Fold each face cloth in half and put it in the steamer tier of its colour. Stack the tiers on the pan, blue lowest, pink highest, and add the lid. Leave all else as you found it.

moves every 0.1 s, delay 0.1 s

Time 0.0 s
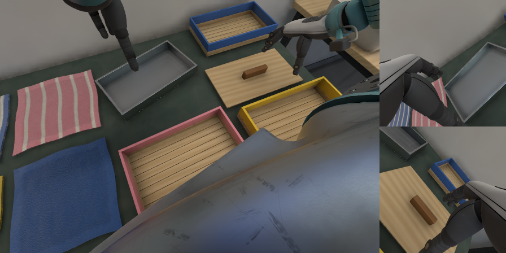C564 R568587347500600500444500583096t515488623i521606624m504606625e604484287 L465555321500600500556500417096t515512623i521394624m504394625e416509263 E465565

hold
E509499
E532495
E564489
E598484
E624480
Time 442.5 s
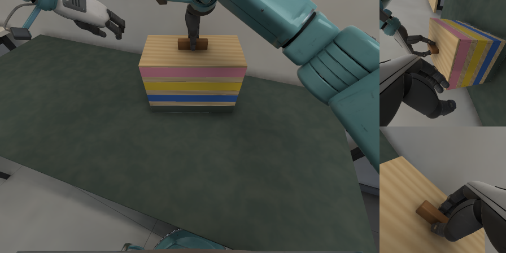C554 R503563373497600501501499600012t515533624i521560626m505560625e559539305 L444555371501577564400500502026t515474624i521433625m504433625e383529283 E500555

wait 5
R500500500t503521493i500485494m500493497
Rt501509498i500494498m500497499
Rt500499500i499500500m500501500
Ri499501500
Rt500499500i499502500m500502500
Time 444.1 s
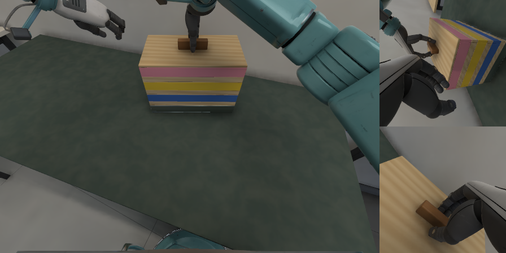C554 R503563373497600501501499600033t515523625i520571626m505570625e559539305 L444555371501577564400500502026t515474624i521433625m504433625e383529283 E500555

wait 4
Rt500501500
hold
hold
R500490500501500500500t500496500i501504500m500504500 L498499498t500505501i500495500m500495500
R500481499502500499500t500490500i501509500m500509500 L497499495t500510501i500489500m500489500
R499477499t500485500i500515500m500514500 L496499494t500515500i500484500m500484500
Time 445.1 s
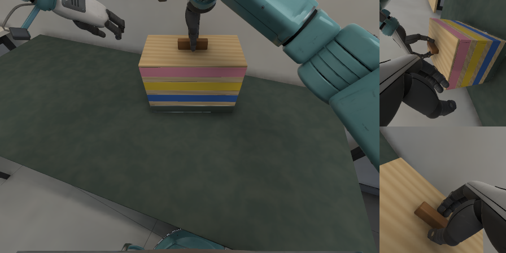C554 R503559373498600502501498600042t515518625i521576626m504576625e559537305 L443555370501577564400500502034t515478625i521429625m504428625e383529282 E500555

R499480499502500499500t500486500i500514500m500513500 L496499494t500518500i500482500m500483500
R500484500502500499500 L496499494m500488500
R501488500502500499500 L496499494m500493500
R504492499503499499500m500502500 L495499494
R509496497504498500500 L496499494
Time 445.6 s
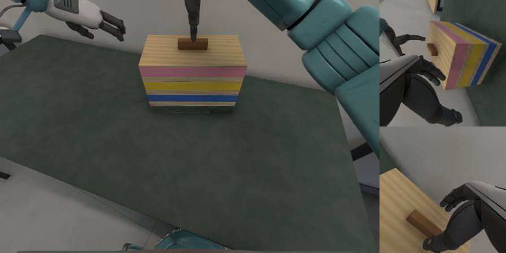C554 R503551372500600506501494600070t515504625i521589626m504589625e558533305 L441554367501577564400500502069t515495625i521411625m504411626e380530280 E500555

R518498494505497500500 L496499494
R525499492505497500500 L495498494
R531499491504498500500 L495498494
R536499490504498500500e541507493 L495499494
R541498488504497501500 L495500494
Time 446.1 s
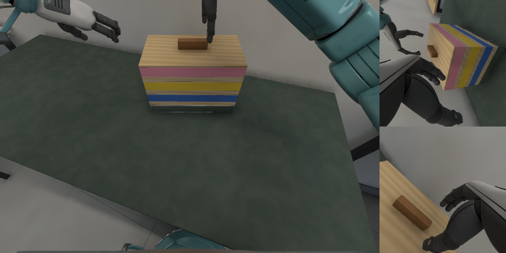C554 R517550368499599515496485599070t515504625i521590626m504589625e576537303 L439554363501577564400500502070t515496625i521411625m504411626e378530277 E500555

R544499487504497501500 L496499494
R545500487504497500500 L496499494
R545500488504497500500 L495499494
R543499488504498500500 L495499494
R541499488504498500500 L496499495
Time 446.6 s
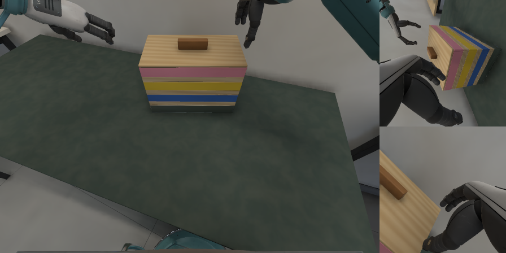C554 R540550362497597524491476597070t515504625i521590626m504589625e599543293 L436553360501577564400500502070t515496625i521411625m504411626e375530273 E500555

R536500489505497500500e535504474 L495499495
R532500490504497500500 L495499495
R527500491503498500500 L496499495
R524500493502498501500 L497500496
R522501494502498501500 L497500496
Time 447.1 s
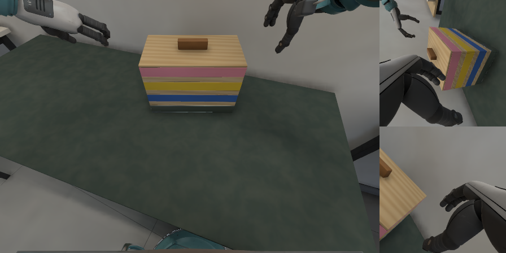C554 R556550356496595530487469594070t515504625i521590626m504589625e614545280 L434553358501576564400500502070t515496625i521411625m504411626e374530271 E500555

R520501494502499500500 L497499496
R518500494502499500500 L497499496
R516500495502499500500 L497499497
R510500497
hold
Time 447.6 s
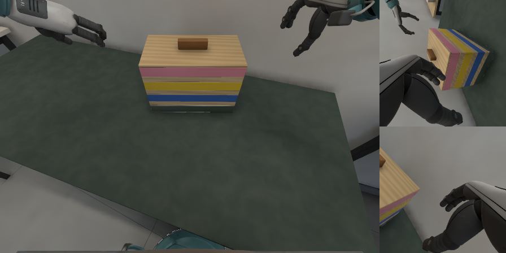C554 R565550354495594534485466593070t515504625i521590626m504589625e620546272 L432552356501577564400500502070t515496625i521411625m504411626e373531269 E500555

hold
R500500500
hold
hold
hold
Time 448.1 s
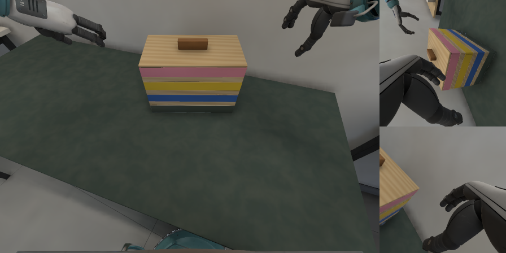C554 R565550354495594534485466593070t515504625i521590626m504589625e620546272 L432552356501577564400500502070t515496625i521411625m504411626e373531269 E500555

hold
hold
hold
hold
hold
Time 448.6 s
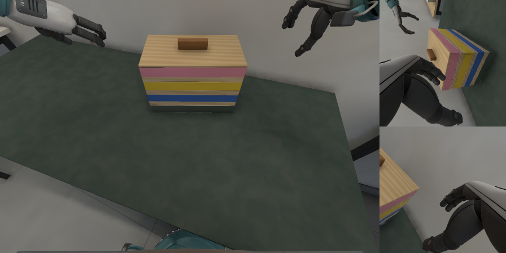C554 R565550354495594534485466593070t515504625i521590626m504589625e620546272 L432552356501577564400500502070t515496625i521411625m504411626e373531269 E500555

done
